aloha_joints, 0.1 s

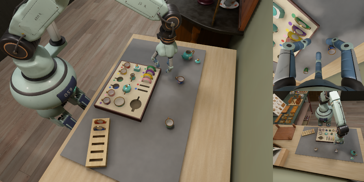R joints -23 42 76 -3 56 15, 535 232 100, -3 0 -100, 99 16 -3, 48, tips 0 -32 147, 27 16 147, -27 16 147. Torso joints 280. Base. Camera 660 -344 682, -28 53 -80, 93 36 -8
[-0.395, 0.741, 1.327, -0.050, 0.979, 0.256, 0.34, 0.000, -0.032, 0.147, 0.027, 0.016, 0.147, -0.027, 0.016, 0.147, 0.280, 0.000, 0.000, 0.000]

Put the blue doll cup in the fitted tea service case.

[-0.384, 0.772, 1.263, -0.053, 1.005, -0.163, 0.34, 0.000, -0.032, 0.147, 0.028, 0.016, 0.147, -0.028, 0.016, 0.147, 0.280, 0.000, 0.000, 0.000]
